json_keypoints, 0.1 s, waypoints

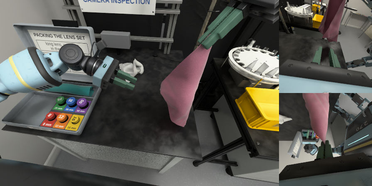R 462 -96 347, -31 56 -77, -87 -49 0, 2. L 494 79 165, -6 -93 -37, -100 7 -1, 24. Base. Head 8 50. Camera 205 11 462, 64 9 -77, 14 -99 0
{"right": {"points": [499.5, -163.2, 438.8, 471.7, -90.5, 346.9, 452.6, -101.1, 346.8]}, "left": {"points": [501.8, 189.7, 210.2, 472.4, 80.1, 165.3, 516.2, 77.0, 165.6]}, "base": [0.0, 0.0, 0.000], "head": [0.140, 0.872]}

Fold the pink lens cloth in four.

{"right": {"points": [497.4, -157.7, 439.5, 462.3, -89.2, 346.8, 445.6, -100.7, 346.9]}, "left": {"points": [510.2, 185.9, 212.2, 477.7, 77.4, 167.3, 519.9, 72.9, 167.6]}, "base": [0.0, 0.2, 0.000], "head": [0.130, 0.871]}
